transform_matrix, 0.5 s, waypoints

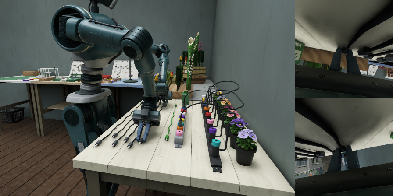R 348 -278 15, 0 -81 -59, 100 1 -1, 14. L 347 344 16, 0 81 -59, -100 0 0, 14. Base. Camera 527 -896 322, -24 95 -22, 97 24 0
right matrix: -0.010 1.000 0.001 0.348 0.588 0.006 -0.809 -0.278 -0.809 -0.007 -0.588 0.015; gripper: 0.014
left matrix: -0.002 -1.000 0.003 0.347 -0.592 0.003 0.806 0.344 -0.806 0.000 -0.592 0.016; gripper: 0.014
base: 0.000 0.000 0.000

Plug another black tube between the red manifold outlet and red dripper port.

right matrix: 0.360 0.933 0.008 0.405 0.796 -0.303 -0.525 -0.240 -0.487 0.195 -0.851 0.196; gripper: 0.000
left matrix: 0.157 -0.988 0.011 0.376 -0.866 -0.132 0.482 0.304 -0.474 -0.086 -0.876 0.198; gripper: 0.000
